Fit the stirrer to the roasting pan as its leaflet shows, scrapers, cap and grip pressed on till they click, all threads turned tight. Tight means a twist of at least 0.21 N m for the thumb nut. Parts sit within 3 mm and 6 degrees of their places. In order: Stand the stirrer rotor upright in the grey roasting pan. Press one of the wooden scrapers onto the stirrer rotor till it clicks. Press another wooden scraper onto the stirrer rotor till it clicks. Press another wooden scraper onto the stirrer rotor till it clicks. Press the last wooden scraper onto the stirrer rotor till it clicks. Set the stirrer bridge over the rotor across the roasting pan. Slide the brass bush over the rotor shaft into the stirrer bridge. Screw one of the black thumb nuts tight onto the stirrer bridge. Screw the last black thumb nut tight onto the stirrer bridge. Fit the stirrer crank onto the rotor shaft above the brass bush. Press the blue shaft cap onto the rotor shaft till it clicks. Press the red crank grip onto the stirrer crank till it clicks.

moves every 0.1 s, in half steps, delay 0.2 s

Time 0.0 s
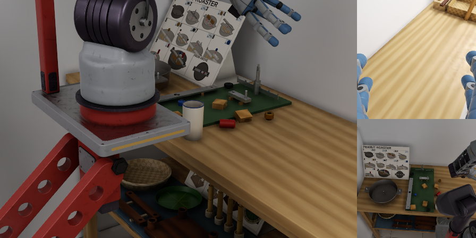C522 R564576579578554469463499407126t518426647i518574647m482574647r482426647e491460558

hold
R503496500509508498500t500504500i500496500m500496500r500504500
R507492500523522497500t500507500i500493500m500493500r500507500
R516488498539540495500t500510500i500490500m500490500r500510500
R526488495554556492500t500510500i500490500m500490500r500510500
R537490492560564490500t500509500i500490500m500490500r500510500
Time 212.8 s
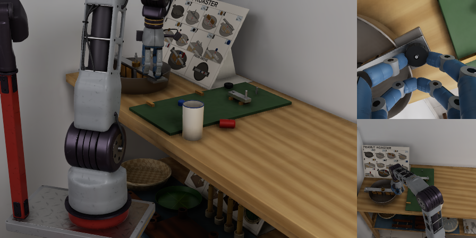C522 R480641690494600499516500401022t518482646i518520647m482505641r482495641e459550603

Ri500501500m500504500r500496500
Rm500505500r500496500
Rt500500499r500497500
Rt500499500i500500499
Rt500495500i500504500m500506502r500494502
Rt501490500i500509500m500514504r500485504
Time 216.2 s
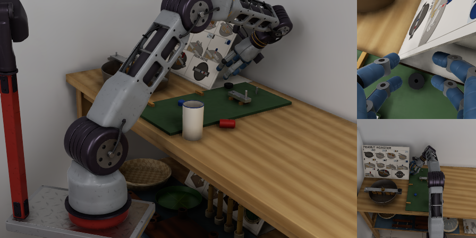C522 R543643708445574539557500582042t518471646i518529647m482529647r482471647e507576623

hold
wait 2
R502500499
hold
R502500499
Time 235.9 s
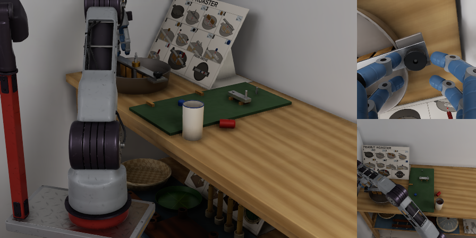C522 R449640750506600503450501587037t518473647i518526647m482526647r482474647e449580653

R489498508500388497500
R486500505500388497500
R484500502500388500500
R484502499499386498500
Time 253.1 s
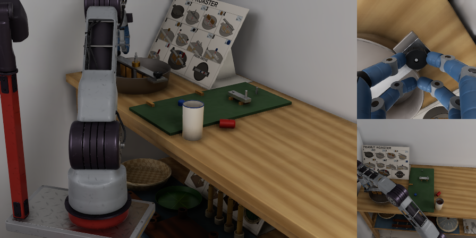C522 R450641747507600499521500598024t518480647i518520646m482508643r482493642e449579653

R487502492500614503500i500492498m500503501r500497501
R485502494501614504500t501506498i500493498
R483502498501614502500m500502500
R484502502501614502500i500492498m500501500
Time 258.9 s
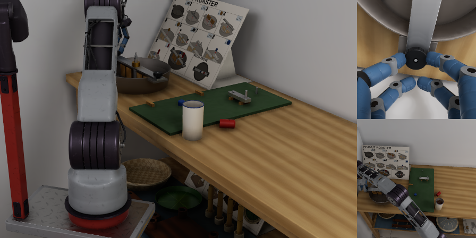C522 R443641751496600506417500445022t518481647i518519647m482505641r482494641e449579653

R516500501501618502500m500470480r500530480
R516500498501618502500t501534481i500453470m500471480r500529480
R514500495500616503500
R511500492500616503500
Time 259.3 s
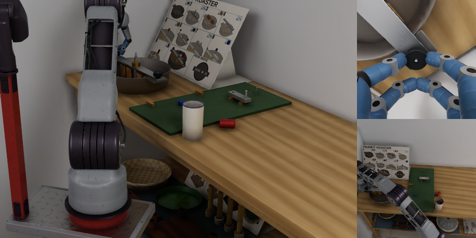C522 R446641752501600507402500519022t518481646i518519647m482505641r482495641e449579652

R509500488501616502500
R508500487500616500500
R504500485500618503500
R501500484500618503500
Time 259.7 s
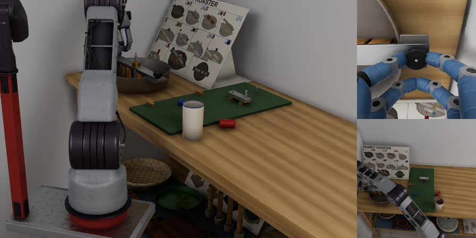C522 R449641750506600504452500587022t519481646i518519647m482505641r482495641e449579653

R496500485501616502500
R494500485501616502500
R490500487501616502500
R489500488501608502500
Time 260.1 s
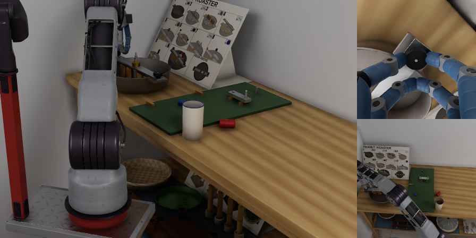C522 R449641746506600497547500588022t519481646i518519647m482505641r482495641e449579653

R491500494501568502500
Rt500533482i500453470r500529480
R498500501500504500500
hold
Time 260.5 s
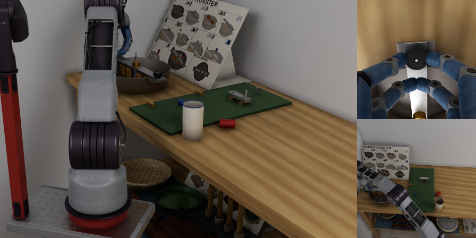C522 R448641744504600494585500553022t519482646i518519647m482505641r482495641e449579653

hold
R496500498500528500500
R492500496501558502500t500534481i500452468m500470478r500530479
R490500497501570502500
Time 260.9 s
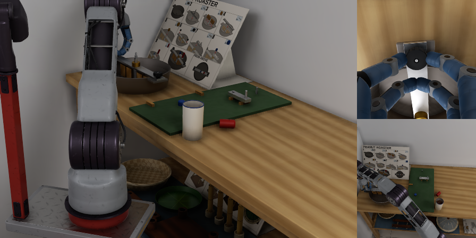C522 R447641744504600494589500545022t518482646i518519647m482505641r482495641e449579653

R489500498501570502500
R490500500500570500500
R491500502498566501500
R494500502501540502500
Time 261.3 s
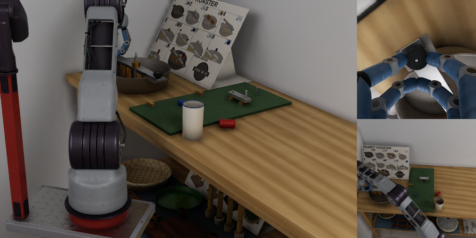C522 R446641743500600493600500501022t518482646i518519647m482505641r482495641e449579653

R497500500501514502500
hold
R500500500
R498500501500504500500
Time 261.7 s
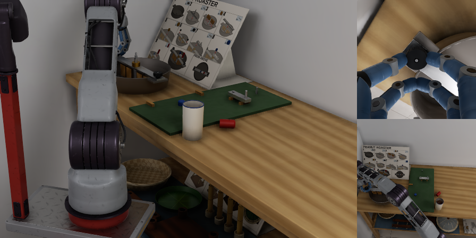C522 R444641744498600493597500476022t518482646i518519647m482505641r482495641e449579653

R496500501500530500500
R492500503500556500500
R491500504500568500500
R492500506501570502500
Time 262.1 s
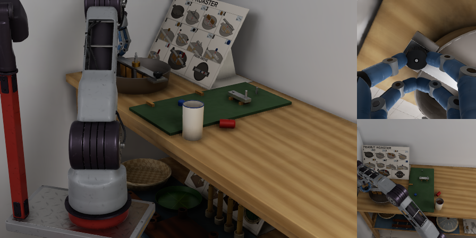C522 R444641744497600494592500461022t518482646i518519647m482505641r482495641e449579653

R493500508501570502500
R493500508501566502500
R495500504501542502500
R498500501
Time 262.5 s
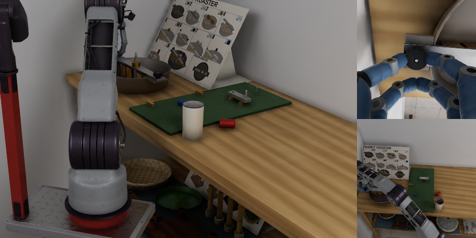C522 R442641746495600496556500417022t518482646i518519647m482505641r482495641e449579653

hold
hold
R498500501500516500500
R498500504500532500500
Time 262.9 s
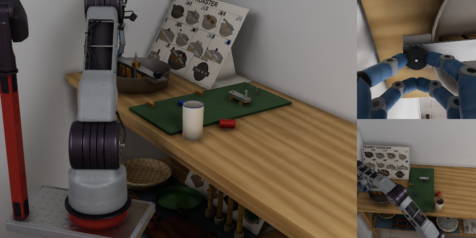C522 R442641746494600497551500414022t518482646i518519647m482505641r482495641e449579653

R498500504500538500500
R498500504500536500500
R497500502501522502500
R498500501
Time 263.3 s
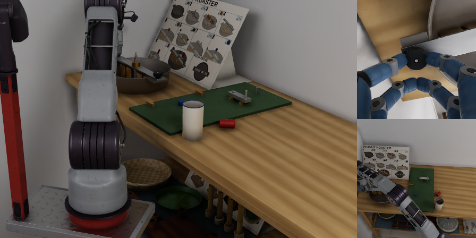C522 R442641747494600498531500405022t517481646i518519647m482505641r482495641e449579653

hold
R500500500500502500500
Rt501526488i499461479m500476485r500524485
Rt500509497i500485495m500491496r500509496
Rt500499500i500500501m500500501r500500501
Ri500501500m500501500r500499500
hold
Rt500500499i500500499m500500499r500500499
R500500500t500498499i500502499m500502499r500498499
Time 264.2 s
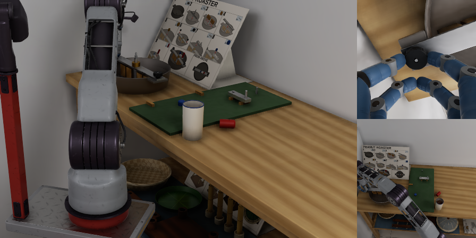C522 R441641747493600499525500403027t517479646i518522647m482507642r482493642e449579653

Rt501493500i500505500m500510502r500490502
Rt501490500i500509499m500517503r500483503
Rt501493501i500506500m500517504r500483504
Rt501498501i500502500m500512503r500488503
Rt500501500m500507501
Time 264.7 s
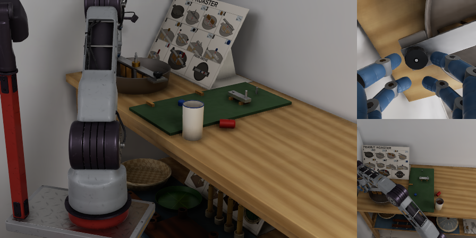C522 R441641747493600499524500403043t518470646i518529646m482521645r482479645e449579653

R500498500t500502500r500497501
R500490500t500501500m500502500r500498500
R505476496500496500500
R528456481500476500500
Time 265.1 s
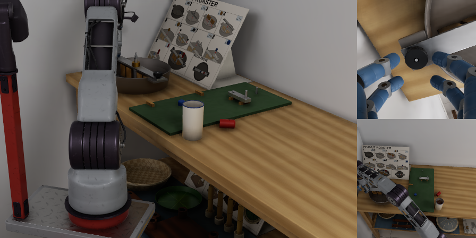C522 R441640747493600499524500403041t518471647i518529647m482528646r482472647e449579653

R556442465502454499500
R580450450502446499500
R594466439500448497500
R602478435500450497500
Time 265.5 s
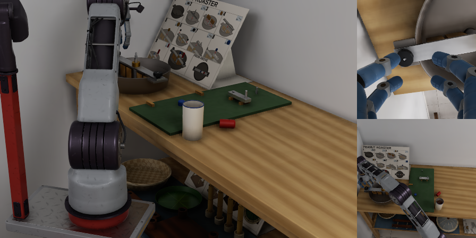C522 R450631742494600498546501411041t518471647i518528647m482528646r482472646e452576649

R603486434502450499500
R603492434502452499500
R603494434500454497500
R603498434500454497500
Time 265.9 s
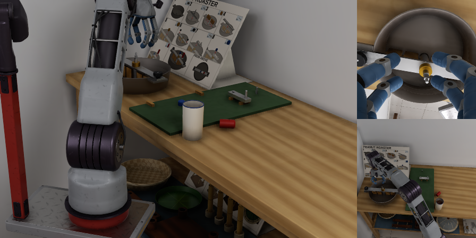C522 R475626726495600498579502438041t518471647i518528647m482528646r482472646e462564633

R603500434500454497500
R603502434500456497500
R603506434500456497500
R603510434500454497500
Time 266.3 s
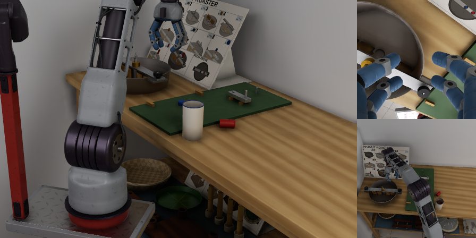C522 R495626713497600497594502465041t518471647i518528647m482528646r482472646e467560626

R602514435500454497500
R602516435502454499500
R602520435502452499500
R600526437500452497500
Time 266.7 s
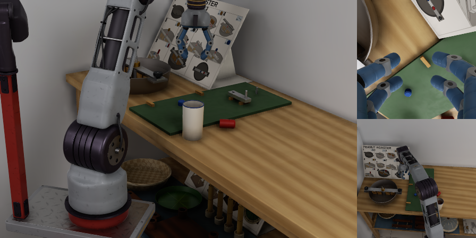C522 R520629697498600498600502503041t518471647i518528647m482528646r482472646e475557616

R598534438500452497500
R587542446500452497500
R572548456500454497500
R547548469500462497500
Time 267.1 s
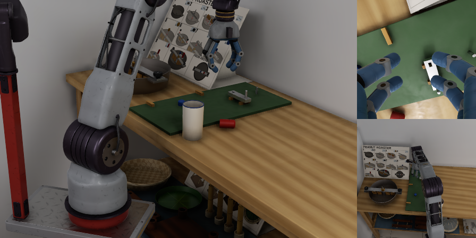C522 R542637684499600499592501538041t518471647i518528647m482528646r482472646e482558612

R525542483500474497500
R508524494502486499500
R502508499500496500500
hold
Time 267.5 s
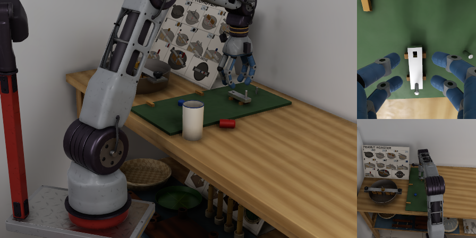C522 R548645680500600500582500557041t518471647i518528647m482528646r482472646e485559612

hold
R499514498t500502500i500498500m500499500r500501500
R499530498t500503499i500495499m500496499r500504499
R499534498t500509498i500488497m500488497r500512497
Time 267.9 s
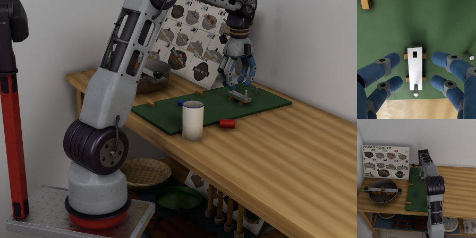C522 R548646680500600500582500557040t518472647i518528647m482528646r482472646e486559612

R499530498t500501500i500498500m500499500r500501500
R500524500t500498501i500503501m500503501
R500518500
R500510500
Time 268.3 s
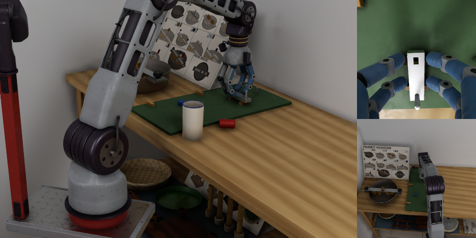C522 R548652679500600500582500557029t518476646i518522646m482522645r482477645e486560613

hold
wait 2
Rt500504500i500496500m500497500r500503500
Rt500506500i500495500m500494500r500506500
Ri500495500m500491500r500509500
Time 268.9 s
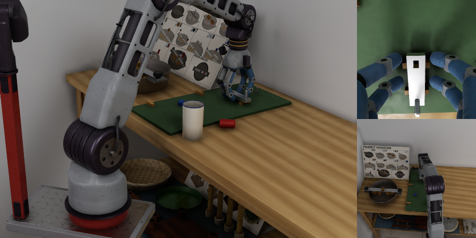C522 R548654679500600500582500557036t518474647i518526647m482526646r482474646e487560614

Rt500505500i500495500m500496500r500504500
Rt500505500i500495500m500496500r500504500
Rt500503499i500496499m500496499r500504499
Rt500514494i500480491m500479491r500521491
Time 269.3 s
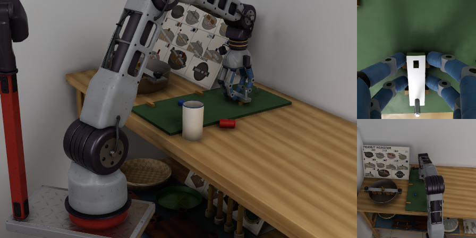C522 R548654679500600500582500557023t518481647i518520647m482520646r482481646e487560614

Rt500524487i500465480m500465481r500535481
R500494500t500525486i500464479m500464479r500536479
R500484500t500524488i500465481m500465481
R491458504t500525487i500464479m500463479r500537479
